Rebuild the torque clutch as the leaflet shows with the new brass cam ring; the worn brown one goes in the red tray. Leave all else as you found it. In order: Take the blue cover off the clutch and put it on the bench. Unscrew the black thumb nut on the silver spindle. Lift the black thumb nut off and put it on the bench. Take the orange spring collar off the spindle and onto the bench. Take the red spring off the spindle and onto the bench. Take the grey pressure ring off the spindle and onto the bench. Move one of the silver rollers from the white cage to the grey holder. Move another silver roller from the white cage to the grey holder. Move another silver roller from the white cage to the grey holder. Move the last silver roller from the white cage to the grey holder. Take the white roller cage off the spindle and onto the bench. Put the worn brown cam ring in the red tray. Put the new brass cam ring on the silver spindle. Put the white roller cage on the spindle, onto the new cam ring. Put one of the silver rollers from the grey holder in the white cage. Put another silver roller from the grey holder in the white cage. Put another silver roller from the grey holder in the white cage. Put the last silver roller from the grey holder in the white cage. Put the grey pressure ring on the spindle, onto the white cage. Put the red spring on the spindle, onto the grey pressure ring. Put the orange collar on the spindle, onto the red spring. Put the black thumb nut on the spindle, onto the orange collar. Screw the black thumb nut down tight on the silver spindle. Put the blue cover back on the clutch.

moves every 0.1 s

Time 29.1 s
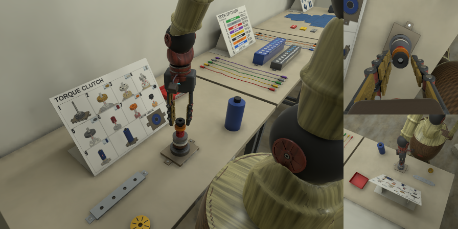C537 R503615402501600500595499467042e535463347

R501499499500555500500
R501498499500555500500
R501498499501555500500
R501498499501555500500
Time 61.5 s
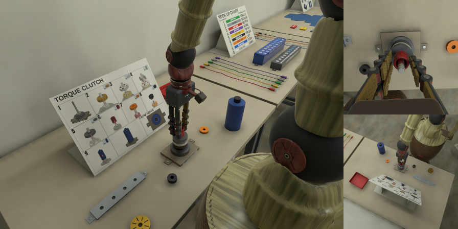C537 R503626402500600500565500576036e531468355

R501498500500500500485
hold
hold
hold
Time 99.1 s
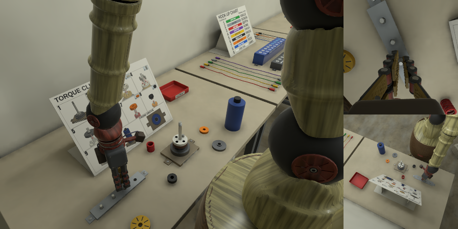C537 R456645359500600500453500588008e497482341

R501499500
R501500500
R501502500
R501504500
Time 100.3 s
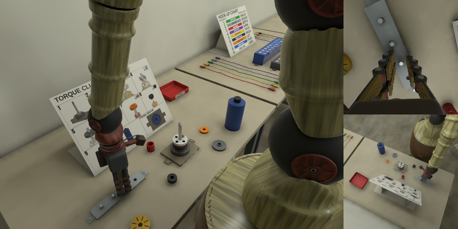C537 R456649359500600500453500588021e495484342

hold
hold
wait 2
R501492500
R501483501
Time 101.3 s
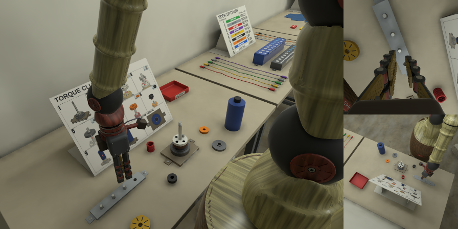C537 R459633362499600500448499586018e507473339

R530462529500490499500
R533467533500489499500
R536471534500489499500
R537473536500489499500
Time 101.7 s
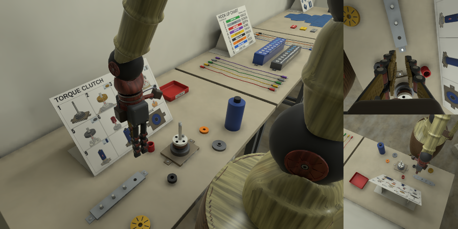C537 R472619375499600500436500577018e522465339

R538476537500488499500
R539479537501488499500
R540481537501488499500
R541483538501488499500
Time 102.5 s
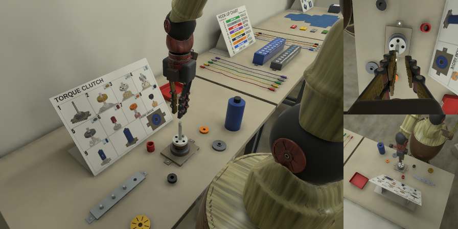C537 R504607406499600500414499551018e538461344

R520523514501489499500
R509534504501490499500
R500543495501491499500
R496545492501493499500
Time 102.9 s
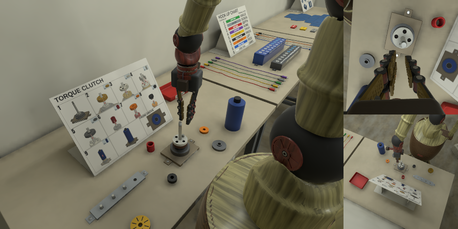C537 R508621409500600499408500538018e535467355

R496537492501496500500
R498526495501498500497
R501515498
R501508499
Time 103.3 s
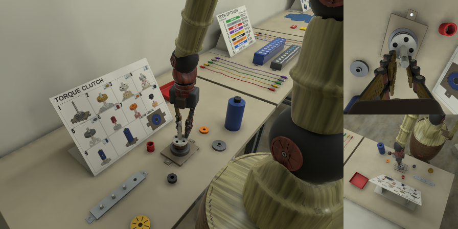C537 R507633407500600500406500535018e531473362

hold
hold
hold
R501499499500500500485
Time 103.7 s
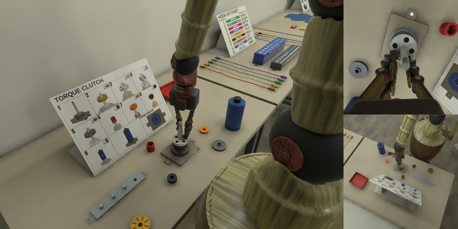C537 R507634407500600500406500535015e530474362

hold
hold
hold
hold
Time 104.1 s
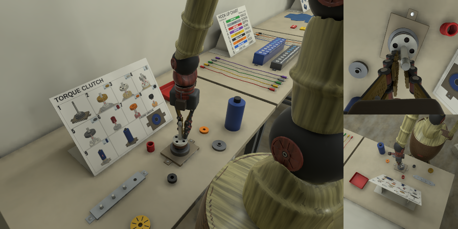C537 R507634407500600500406500535009e530474362

hold
hold
hold
hold
hold
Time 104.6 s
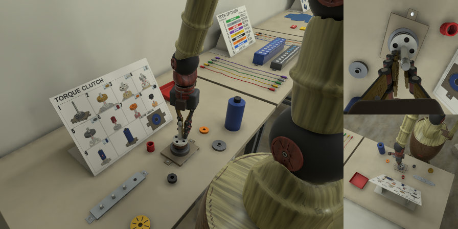C537 R507634407500600500406500535008e530474362

R500492499
R500483499
R500469499
R501458499
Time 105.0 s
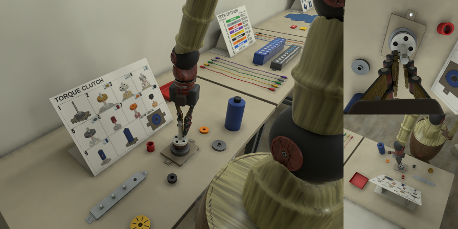C537 R507628407500600500406500535008e533470358

R500449499
R499446498
R495447495
R491452492
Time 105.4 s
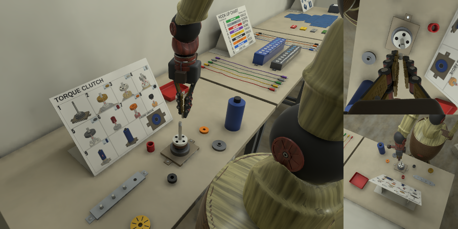C537 R506606406500600501406500535008e539460343

R485464487
R480478482
R475496477
R471511474
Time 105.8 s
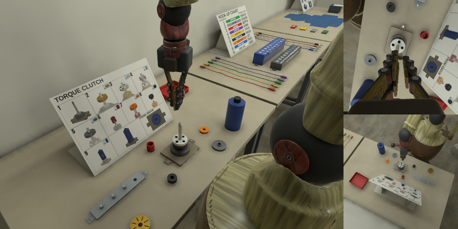C537 R498597400501600501406500535008e541457335

R469524472
R469532471
R471536472
R473539473
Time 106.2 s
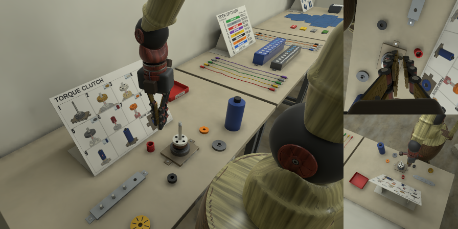C537 R485609388502600500406501535008e531461339

R474540474
R475542475
R475542477
R476543478
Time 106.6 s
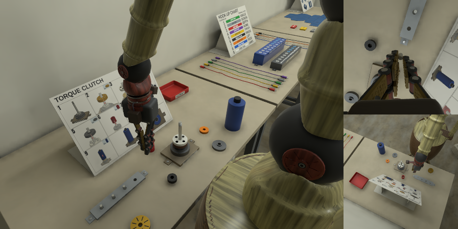C537 R474627378501600500406501535008e517469344

R479541479
R482538482
R488528488
R494518493
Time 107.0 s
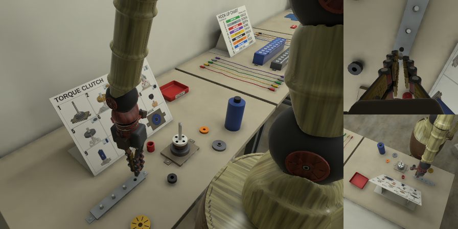C537 R466643371501600500406501535008e504479347

R499508497
hold
hold
hold
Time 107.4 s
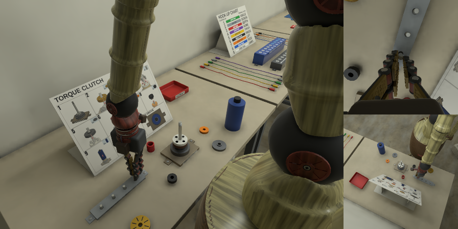C537 R465645370500600500406500535008e502481347

R501500500
R501501500
R501502500
R501503500
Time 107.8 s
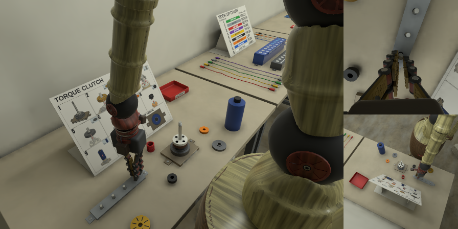C537 R465646370500600500406500535008e502481348

R501504500
R501504500
R501504500500500501507
hold
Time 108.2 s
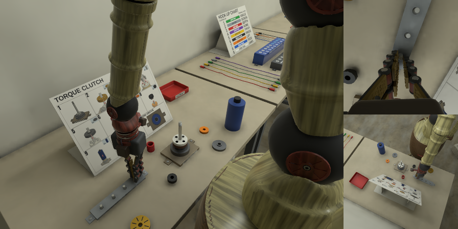C537 R465648370500600500406500535008e500483349

R502499500500500500514
R501499500500500500510
hold
R501498500
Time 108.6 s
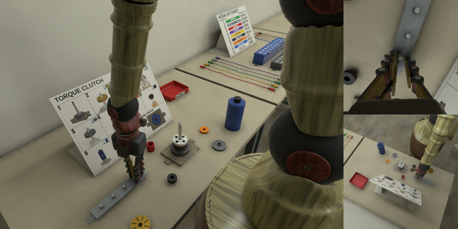C537 R465649370500600500406500535019e500483349

hold
hold
hold
R501492500
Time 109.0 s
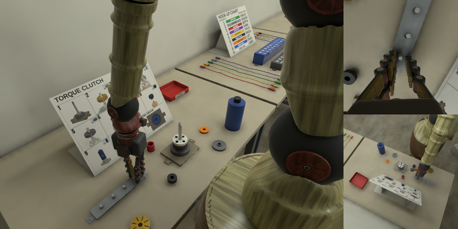C537 R465648370500600500406500535018e500483349

R501484500500501500540
R501470501500504500540
R503459501500510500540
R506451504500518500540
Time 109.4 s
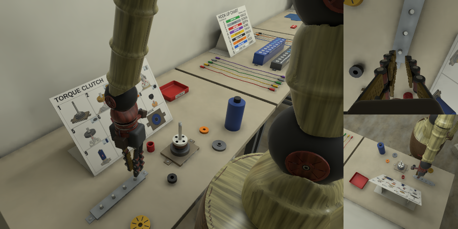C537 R465638371500600500409499541019e507476344

R509449506500525500540
R513451511499530500540
R519454516499533499540
R525459521499535499534
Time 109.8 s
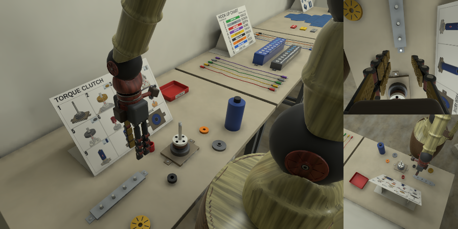C537 R470618375499600500433499574049e522465338

R530463524500535499500
R534471527500534499500
R538478530500534499500
R539489532500535499500
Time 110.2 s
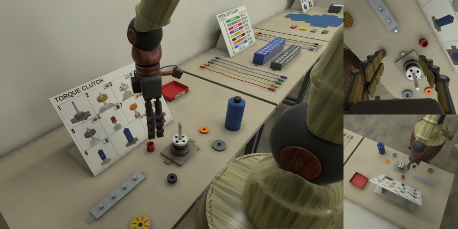C537 R483605386499600500476500597074e534459335

R540499532500535499500
R537511530500534499500
R533522527500534499500
R526535520501534499500
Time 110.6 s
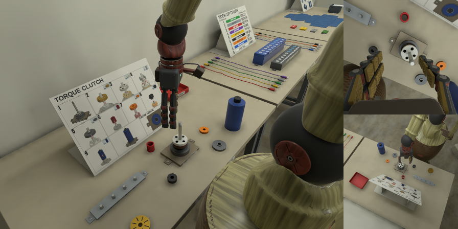C537 R498609398499600499526501597074e536461342

R519543514501533499500
R512547507501527499500
R506545503501520499500
R503537500501512499500
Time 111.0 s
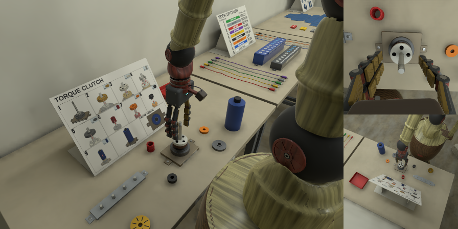C537 R503628402500600499561500579074e531470356

R502526499501506500487
R501515499
R501507499501500500472
R501502499
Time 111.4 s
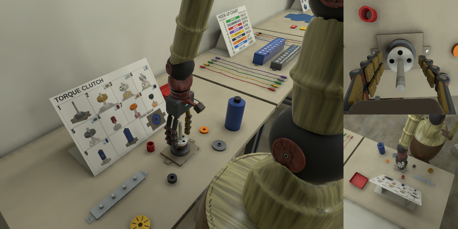C537 R503636402500600500565500576072e528474361

R501500499500500500500
hold
hold
hold
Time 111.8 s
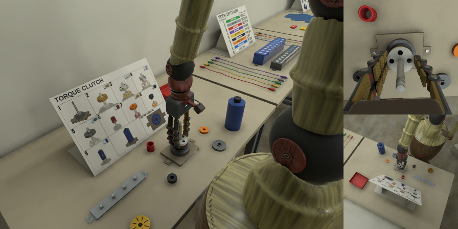C537 R503636402500600500565500576054e528474361

hold
R501499499500500500491
hold
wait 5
R501492499
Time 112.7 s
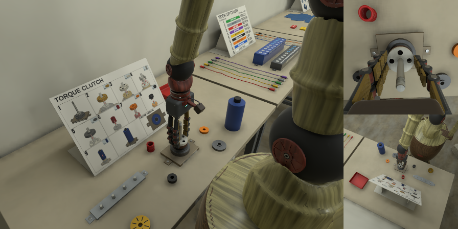C537 R504636402500600500565500576054e528474361

R500483499
R500470500
R500461500
R501456500
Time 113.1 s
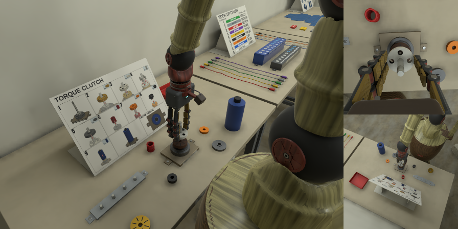C537 R504626402500600500565500576054e532468354

R501456499
R500459500
R501465499
R507477495
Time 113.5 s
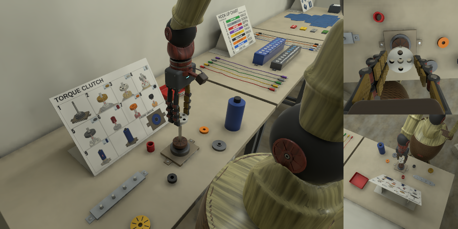C537 R504609402500600501565499576054e538461343

R516492490
R528505483
R537516477
R537529477
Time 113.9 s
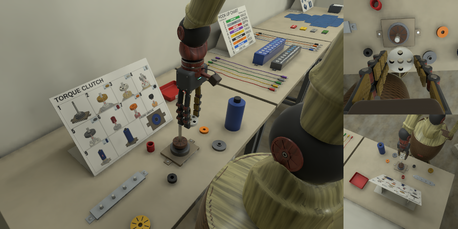C537 R514610396500600500565500576054e543459338

R531540481
R522549486
R515554491
R509555495
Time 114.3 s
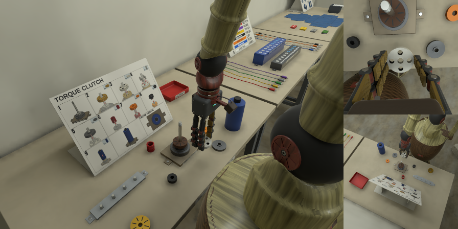C537 R524630390500600499565500576054e540467350

R504551497
R502540498
R501527498501500501507
R500515499
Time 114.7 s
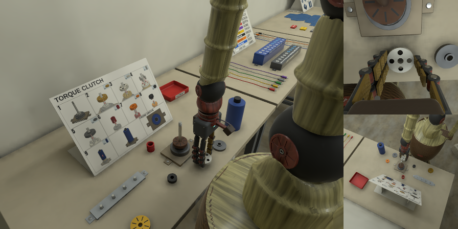C537 R525648389500600499565500576054e535478364

R500508499501500500515
R500502500501500500510
R500500500500500500500
hold
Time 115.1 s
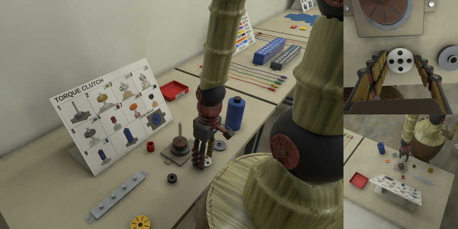C537 R525651389500600500565500576061e534480366

hold
hold
hold
hold
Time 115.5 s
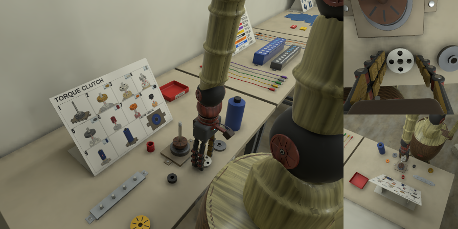C537 R525651389500600500565500576064e534480366

R500491499
R499482500500500500510
R492470505
R483462510
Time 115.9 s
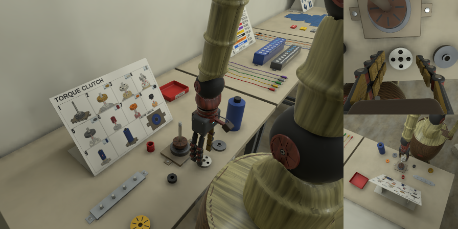C537 R523642391500600500565500576066e536476361

R472459517
R465461520
R465471521
R469484519
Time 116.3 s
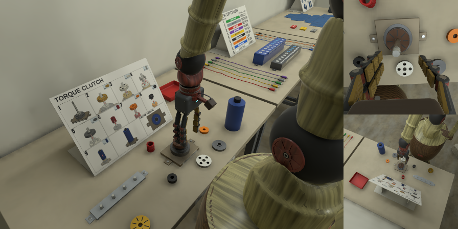C537 R509628399501600500565499576074e534469353

R478503514
R486517509
R494524503
R498522501501500501487
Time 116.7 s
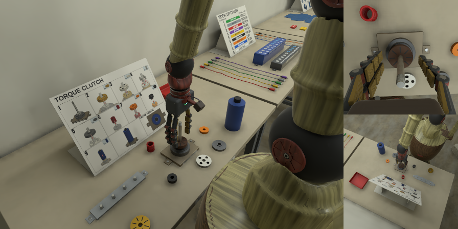C537 R503636402501600500565500576074e528473360

R500515499
R501508499
hold
hold
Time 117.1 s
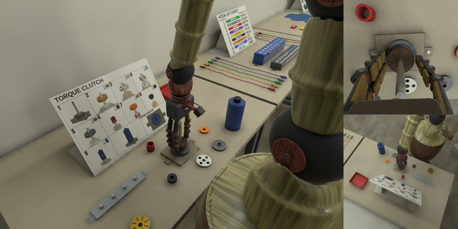C537 R504639402500600500565500576061e527476363

hold
R500499499500500500485
hold
hold
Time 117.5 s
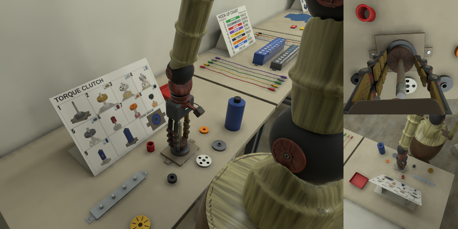C537 R503639402500600500565500576055e527476363

hold
hold
hold
hold
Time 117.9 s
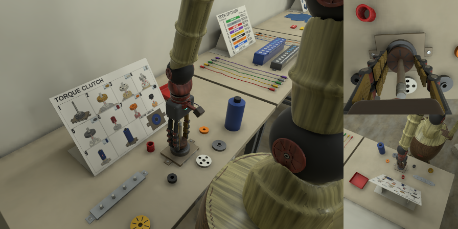C537 R503639402500600500565500576054e527476363

hold
R501491499
R501483499
R501471499
R501462499
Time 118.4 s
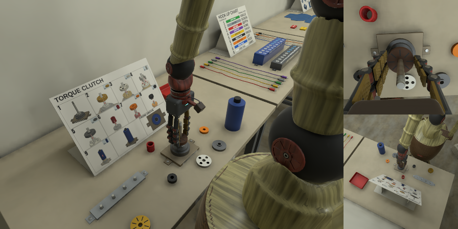C537 R504633402500600500565500576054e529472359

R500456499
R500455499
R500455499
R500454500
